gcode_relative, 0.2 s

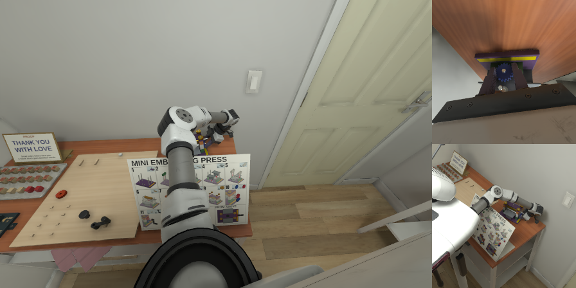R 836 -116 48, 14 60 -79, -98 -4 -20, 33. Base. Head -15 46. Camera 247 -22 656, 67 -18 -72, -26 -97 0

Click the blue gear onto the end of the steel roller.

G91 G1 X-0.4 Y3.1 Z-1.0 A0.0 B0.2 C0.4 S22.2
